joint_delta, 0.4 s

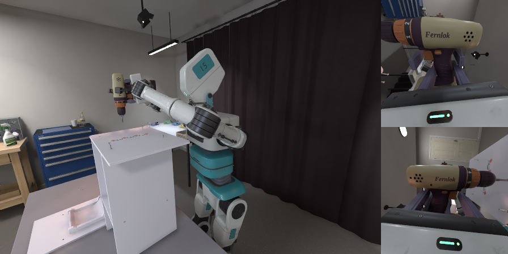R joints 124 51 -97 81 6 64 30, 452 -84 712, -6 100 -2, -8 -3 -100, 89. L joints 116 29 -83 89 -1 32 40, 416 -129 732, -7 -100 7, 17 5 98, 47. Torso joints 399. Base. Camera 537 785 703, -41 -88 -22, -90 43 -3

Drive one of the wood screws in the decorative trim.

R572650488675500476555500 L570499491641510360555490 B500500500
